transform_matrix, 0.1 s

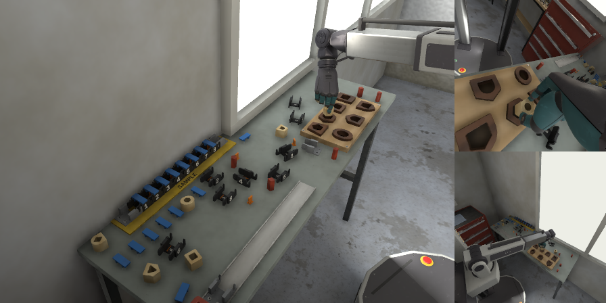R 638 50 70, 4 -13 -99, -74 66 -12, 9, tips 15 25 122, 15 66 123, 7 33 70, -8 29 65, -17 31 57. Base. Camera -68 1010 761, 63 -46 -62, -59 -81 0
matrix: -0.674 -0.737 0.045 0.638 -0.736 0.664 -0.131 0.050 0.067 -0.121 -0.990 0.070; gripper: 0.009; thumb: 0.015 0.025 0.122; index: 0.015 0.066 0.123; middle: 0.007 0.033 0.070; ring: -0.008 0.029 0.065; little: -0.017 0.031 0.057
base: 0.000 0.000 0.000

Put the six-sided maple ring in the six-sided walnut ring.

matrix: -0.661 -0.750 0.040 0.638 -0.748 0.652 -0.126 0.050 0.068 -0.113 -0.991 0.066; gripper: 0.000; thumb: 0.017 0.044 0.116; index: 0.018 0.050 0.120; ring: -0.009 0.029 0.063; little: -0.016 0.031 0.057
